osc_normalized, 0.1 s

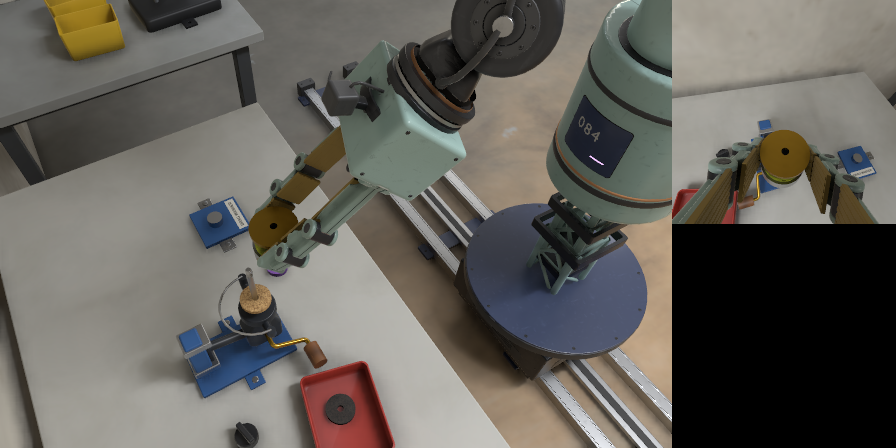R 804 69 1056, 59 -22 -78, -35 -94 0, 57. Camera 924 438 1582, -28 -53 -80, -88 47 0

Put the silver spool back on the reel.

[0.048, -0.007, -0.027, 0.000, 0.000, 0.000, 0.46]
